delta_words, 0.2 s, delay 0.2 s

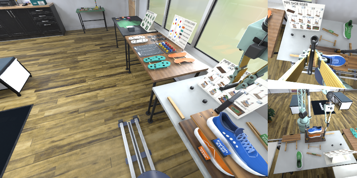R 459 305 313, 29 95 9, 31 0 -95, 18. Base. Head 37 48. Camera 731, 0 74 67, 100 0 0

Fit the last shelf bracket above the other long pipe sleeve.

R right 6 down 16 near 18 tipaway 0 close 18 B500500500 E500500
